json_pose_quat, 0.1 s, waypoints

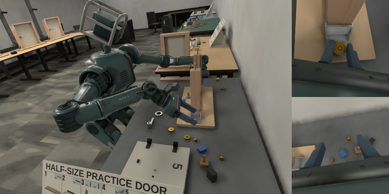R 525 -309 951, 81 7 -58, 9 -100 1, 75. L 519 296 787, -19 -69 -70, -97 25 2, 28. Base. Camera 568 -900 1378, -32 82 -48, 95 29 -14
{"right": {"position": [0.525, -0.309, 0.951], "rotation": [0.016, -0.888, -0.042, -0.458], "gripper": 0.075}, "left": {"position": [0.519, 0.296, 0.787], "rotation": [0.309, 0.569, -0.727, 0.230], "gripper": 0.028}, "base": [0.000, 0.000, 0.000]}

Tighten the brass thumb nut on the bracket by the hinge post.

{"right": {"rotation": [0.020, -0.889, -0.045, -0.455]}, "left": {"position": [0.519, 0.295, 0.785], "rotation": [0.320, 0.519, -0.766, 0.206], "gripper": 0.019}}
